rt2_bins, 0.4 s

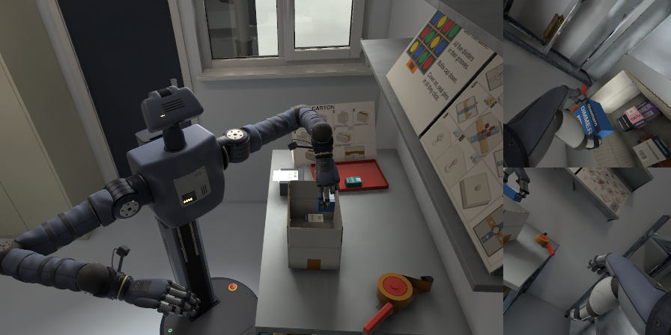R 478 -261 287, 35 35 -87, 62 61 50, 88, tips 15 -5 124, 21 99 125, 4 99 125, -13 99 122, -28 99 105. L 422 335 272, 9 10 -99, -72 70 0, 64, tips 16 -5 124, 24 -85 125, 7 -85 125, -10 -42 56, -22 -42 51. Base. Camera 1068 -416 1095, -67 47 -57, 62 78 -8

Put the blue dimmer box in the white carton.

0 128 128 128 128 128 128 20 128 128 128 128 128 128 128 128 128 128 128 128 128 128 128 130 126 80 131 125 124 123 128 128 128 128 128 128 128 128 128 128 128 128 128 128 128 128 128 128
